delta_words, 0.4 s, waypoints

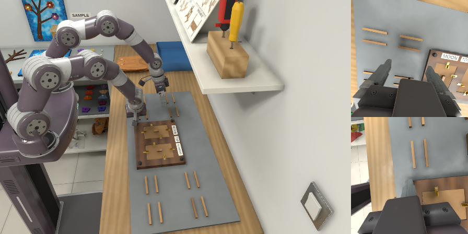R -173 853 1039, -8 91 40, 97 -1 24, 0. L -42 799 1148, 17 98 2, 17 -1 -99, 94. Base. Camera 1709, 2 62 78, 100 -3 0

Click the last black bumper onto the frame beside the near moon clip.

R down 2 tipaway 0 open 1 L right 2 down 2 away 2 tipaway 0 B500500500
